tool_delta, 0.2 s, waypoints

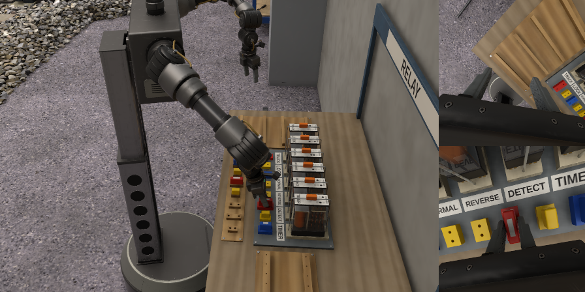R 149 1218 1267, 31 95 -3, -9 0 -100, 22. L 124 988 1879, 9 99 5, 49 0 -87, 71. Base. Camera 1255, -2 60 80, 100 3 0

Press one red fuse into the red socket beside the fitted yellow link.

R500500500500500500509 L500500500 B500500500
